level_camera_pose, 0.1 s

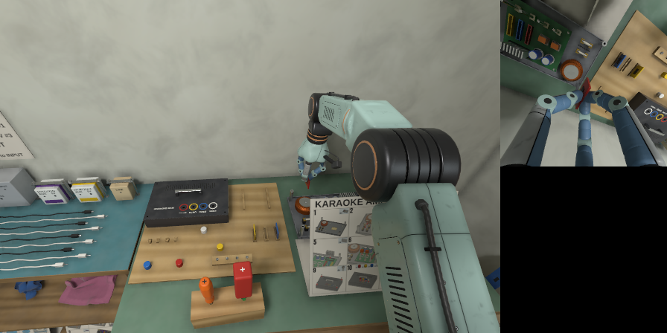R 189 555 588, -4 100 -1, -100 -4 -6, 0, tips 0 -10 146, 6 5 145, -5 5 145. Base. Camera 762, 0 66 75, 100 0 0
R547639397496600499400496494000t500500500i500500500m500500500 B500500500

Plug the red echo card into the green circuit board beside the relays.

R561645400495600500400495494012t500518489i480487484m520486484
